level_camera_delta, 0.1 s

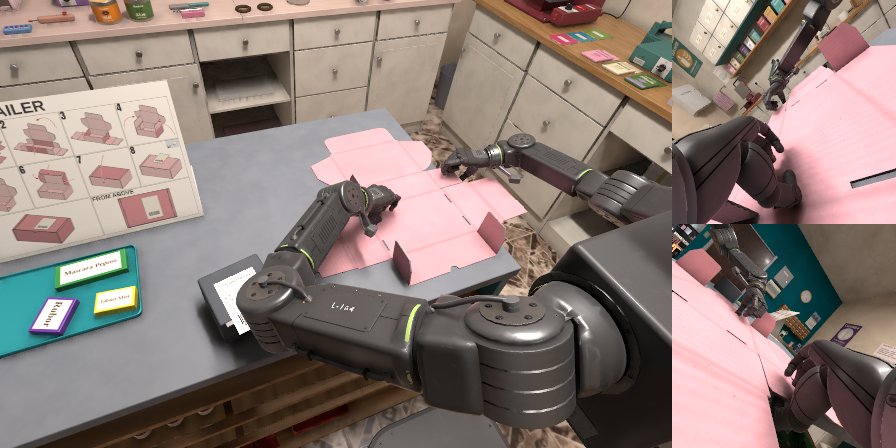R 339 688 793, -60 80 -6, -79 -60 -7, 15, tips 14 20 91, 14 59 91, 5 37 63, -8 33 56, -18 33 50. L 156 677 635, 25 94 22, -71 33 -62, 15, tips 14 -20 90, 14 -58 92, 5 -36 63, -8 -33 55, -18 -32 50. Base. Camera 685, 4 75 66, 100 -5 0

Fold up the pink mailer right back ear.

R493481498501500491499t500501500i499500501m500500500r500501500l500500500 L502508500501500498502t500502501i500500500m500500500r500500500l501500501 B500500500
